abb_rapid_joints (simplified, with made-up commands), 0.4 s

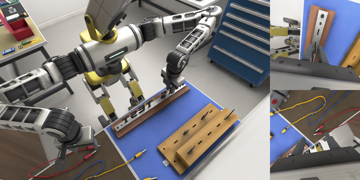R joints 130 69 -117 118 -73 93 72, 363 -300 878, 0 0 -100, -44 -90 0, 66. L joints 109 52 -107 134 97 -81 -10, 310 171 798, 0 1 -100, 100 1 0, 22. Torso joints 238. Base. Camera 631 -213 1439, -53 29 -79, 56 82 -7
T_ROB_R: MoveAbsJ [130.0,68.8,-117.0,117.8,-73.1,93.4,72.2], v10, fine, tool0;
T_ROB_R: g_MoveTo 66.5;
T_ROB_L: MoveAbsJ [109.3,52.3,-107.3,134.0,97.0,-80.9,-10.0], v10, fine, tool0;
T_ROB_L: g_MoveTo 21.7;
Set_torso [238.0];
Set_base [0.0,0.0,0.0];

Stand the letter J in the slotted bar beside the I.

T_ROB_L: MoveAbsJ [110.0,52.4,-106.6,134.0,98.3,-81.6,-10.2], v20, fine, tool0;
Set_base [-0.1,0.0,0.0];
